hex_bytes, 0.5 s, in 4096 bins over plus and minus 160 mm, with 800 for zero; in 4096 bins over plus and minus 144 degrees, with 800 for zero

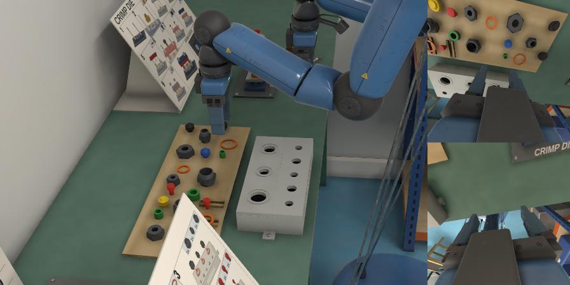R 165 757 1413, 0 100 0, 21 0 98, 94. L -47 747 1199, 0 100 0, 21 0 98, 50. Base. Camera 857, -5 55 83, 100 8 0

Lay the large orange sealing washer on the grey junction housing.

80080080080080080000080080080080080080077C8096E07FF
